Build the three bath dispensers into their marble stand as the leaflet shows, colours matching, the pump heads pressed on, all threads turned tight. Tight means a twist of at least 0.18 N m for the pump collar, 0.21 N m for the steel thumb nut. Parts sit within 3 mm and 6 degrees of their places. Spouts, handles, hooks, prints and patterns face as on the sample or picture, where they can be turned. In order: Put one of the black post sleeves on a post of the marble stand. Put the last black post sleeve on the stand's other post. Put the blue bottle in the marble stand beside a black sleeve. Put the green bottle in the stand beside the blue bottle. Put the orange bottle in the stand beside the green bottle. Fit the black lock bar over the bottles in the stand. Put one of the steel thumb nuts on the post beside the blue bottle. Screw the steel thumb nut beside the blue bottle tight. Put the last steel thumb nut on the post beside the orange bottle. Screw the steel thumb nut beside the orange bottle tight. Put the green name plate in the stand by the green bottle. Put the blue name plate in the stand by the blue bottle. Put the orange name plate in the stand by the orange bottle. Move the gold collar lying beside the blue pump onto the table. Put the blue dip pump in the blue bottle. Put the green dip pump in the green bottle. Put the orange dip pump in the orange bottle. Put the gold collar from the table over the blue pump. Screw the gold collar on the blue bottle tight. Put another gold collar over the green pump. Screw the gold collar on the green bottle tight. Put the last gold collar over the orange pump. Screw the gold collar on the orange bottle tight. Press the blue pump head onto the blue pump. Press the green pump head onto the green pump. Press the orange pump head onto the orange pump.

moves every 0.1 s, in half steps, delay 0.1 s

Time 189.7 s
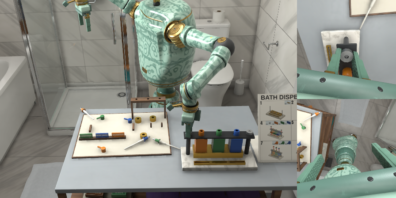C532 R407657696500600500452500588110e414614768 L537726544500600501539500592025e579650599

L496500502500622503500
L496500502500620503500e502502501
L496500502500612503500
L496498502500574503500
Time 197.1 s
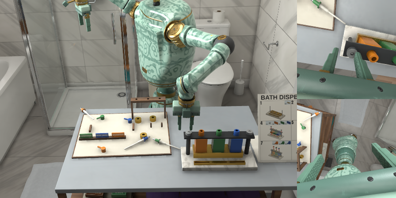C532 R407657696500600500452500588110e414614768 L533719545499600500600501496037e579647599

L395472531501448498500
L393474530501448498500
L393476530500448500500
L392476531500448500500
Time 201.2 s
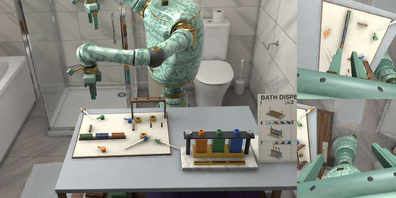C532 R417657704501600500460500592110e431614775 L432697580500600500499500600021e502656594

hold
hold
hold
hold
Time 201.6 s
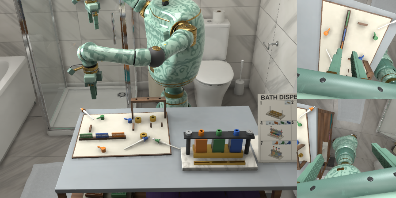C532 R418657704500600500460500592110e431614775 L432697581500600500498500600021e502656594

hold
hold
R500502500 L500502500
R500512500e497512500 L500512500e501502498
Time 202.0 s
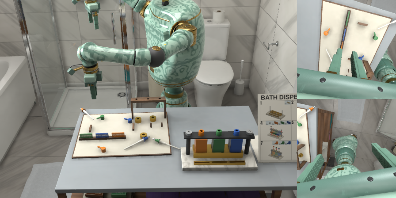C532 R418657705500600500460500592110e431614775 L432697581500600500498500600021e502656594

R500528500e493528500 L500528500e503512492
R497542500e488542499 L500544500e503524490
R497550500e487546501 L500552500501500498500e503532490
R500548500e487546501 L499548502e501534488
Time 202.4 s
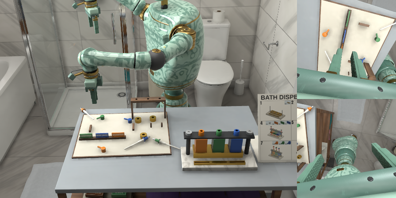C532 R417664704501600500460500592110e429619775 L432704580500600500499500600021e503659592

R502546501501500498500e487548501 L502544501e502538487
R502544501e487546501 L502542501e505538486
R502540501500500500500e487544501 L500540500e504536488
R502538501e488544504 L502540501e504534488
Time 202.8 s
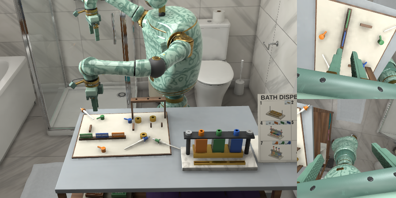C532 R418675704501600500460500592110e426629775 L432715581501600501499499600021e503666590

R502536501e489542502 L502534501e505532486
R503528502e492538501 L502524501e505530486
R503510502e496520502 L502508501499500502500e506512492
R503498502499500502500
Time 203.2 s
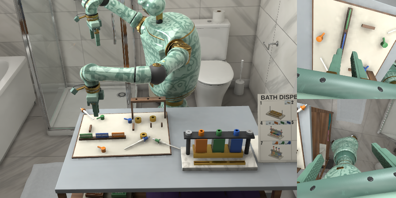C532 R418682704501600500460500592110e424638776 L432721580501600501498499600021e504673587

L503494502
R503502502
hold
hold
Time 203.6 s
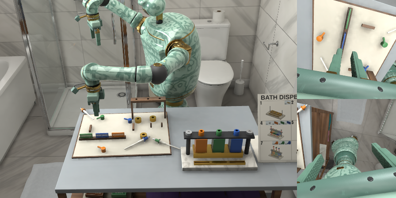C532 R418681705500600499460501592110e424639776 L432720581500600500499500600021e504673587

L493500500
L484502498
L469522495
L459544493
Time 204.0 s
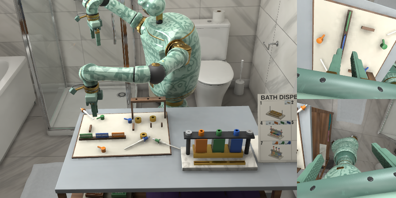C532 R418681705500600500460500592110e424639776 L430721580500600500498500600021e502673588

L450562491500498500500
L449570493
L456566493
L469556495
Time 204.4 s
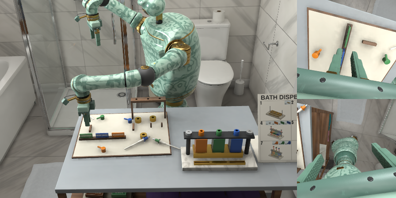C532 R418681705500600500460500592110e424639776 L419735579501600501498499600021e491679594

L482540497
L491524499
L497510498
hold
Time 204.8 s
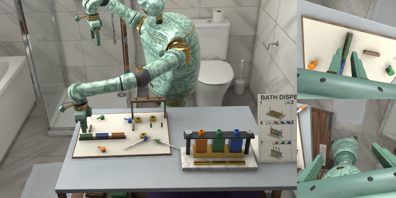C532 R418681705500600500460500592110e424639776 L416742578500600501498499600021e485684598

L502500501
hold
L502500501
L502508501
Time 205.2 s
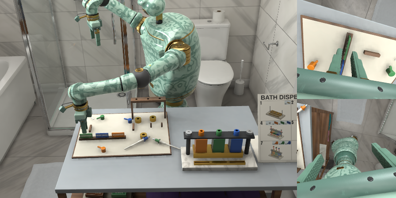C532 R418681705500600500460500592110e424639776 L416743578500600500498500600021e485685598

L502518504
L502528504
L503532502
L503528502
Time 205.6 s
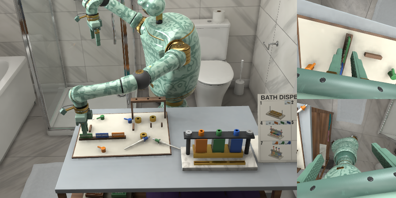C532 R418681705500600500460500592110e424639776 L416747579500600500498500600021e485686598

L502518501
L500508500
hold
hold
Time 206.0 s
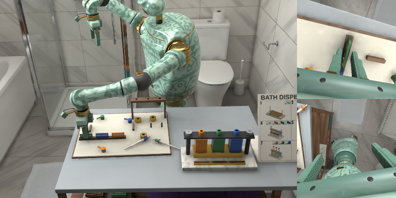C532 R418681705500600500460500592110e424639776 L416751579500600500498500600021e485689598

L502498501500500500479
hold
hold
hold
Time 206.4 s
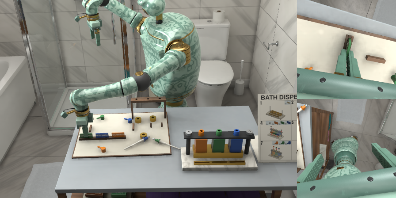C532 R418681705500600500460500592110e424639776 L416751579500600501498500600004e485689599

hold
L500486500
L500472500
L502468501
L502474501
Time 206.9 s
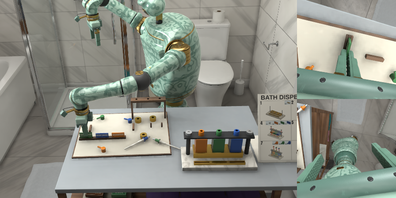C532 R418681705500600500460500592110e424639776 L416748579500600500498500600004e485687598

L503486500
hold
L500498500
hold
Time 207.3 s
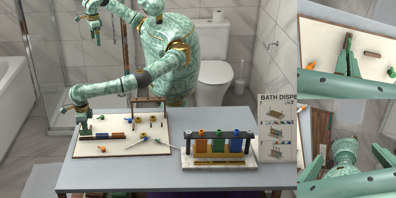C532 R418681705500600500460500592110e424639776 L416745579500600500498500600005e486686598

hold
L502482501
L503462500
L510440497
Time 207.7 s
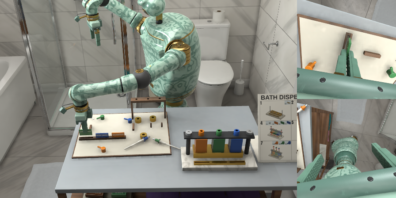C532 R418681705500600500460500592110e424639776 L416744579500600500498500600004e486685598

L518424496
L536414491
L559416483
L582434475
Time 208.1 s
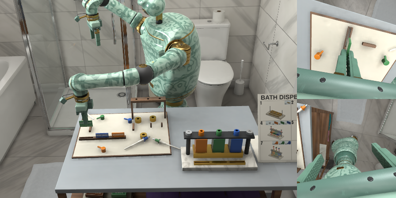C532 R418681705500600500460501592110e424639776 L420729577500600500498500600004e490677594

L595456470503500500500
L605476467
L609486464
L609492464503502500500
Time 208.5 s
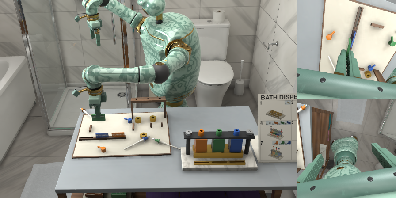C532 R418681705500600500460501592110e424639776 L439718571499600501498499600004e510672585

L609494464
L612494464
L612494464502500497500
L609492464
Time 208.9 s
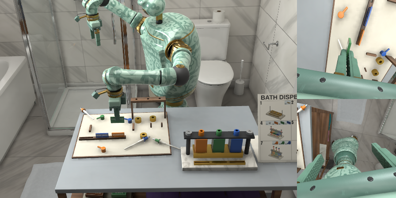C532 R418681705500600500460501592110e424639776 L461717563499600501498499600004e531673580

L609494464
L609494464503502500500
L609494464
L609494464
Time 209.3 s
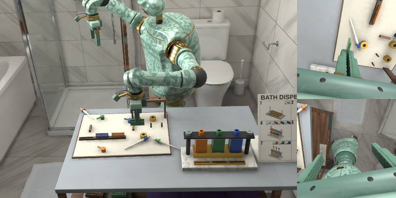C532 R418681705500600500460501592110e424639776 L484715555499600503499497600004e550676581

L609494464
L610492463501500498500
L610492463
L610494463
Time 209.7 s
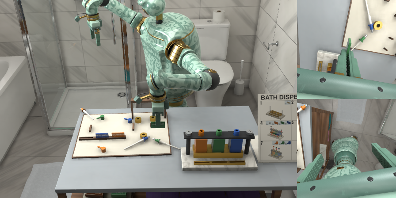C532 R418681705500600500460501592110e424639776 L504714549499600504499496600004e564682584

Re500500500 L610494463501502498500e545502522
Re500500500 L609492464e543486523
L612492464e540478523
L610492463e535476523
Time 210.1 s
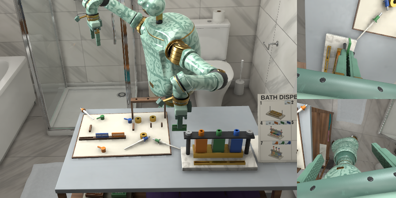C532 R418681705500600500460501592110e424639776 L526713541499600505500495600004e574683589

L610494463501500498500e526470519
L609502464e522470518
L603518465e515474513
L591544469e512490511
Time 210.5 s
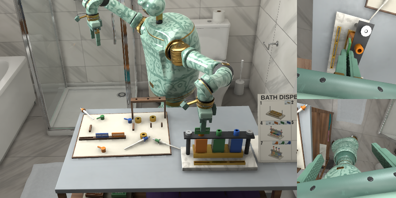C532 R418681705500600500460501592110e424639776 L552712532499600507500493600004e580677593

L572568475500502500500e505510503
L549586483e505526503
L526594491e504532501
L510582497
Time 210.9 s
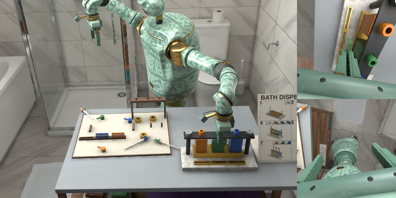C532 R418681705500600500460501592110e424639776 L568726526499600507501493600004e581678594

L503560500
L502544501
L502532501
L500518500
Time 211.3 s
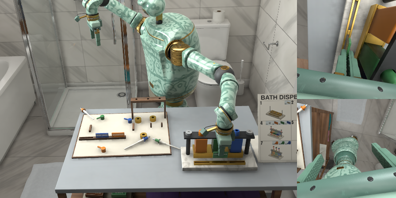C532 R418681705500600500460501592110e424639776 L569740526500600507501493600004e581682594

hold
hold
hold
hold
hold
